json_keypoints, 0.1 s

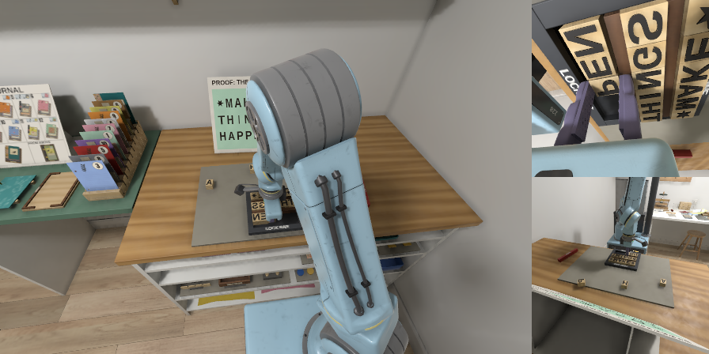R 419 113 46, 0 0 -100, 100 0 0, 29. Camera 19 175 620, 68 -8 -72, -12 -99 0
{"arm": {"points": [419.7, 112.6, 165.5, 395.1, 112.8, 45.6, 443.9, 112.6, 45.5]}}

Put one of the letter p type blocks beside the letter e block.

{"arm": {"points": [420.4, 112.4, 163.5, 410.4, 113.3, 43.5, 430.4, 113.2, 43.5]}}
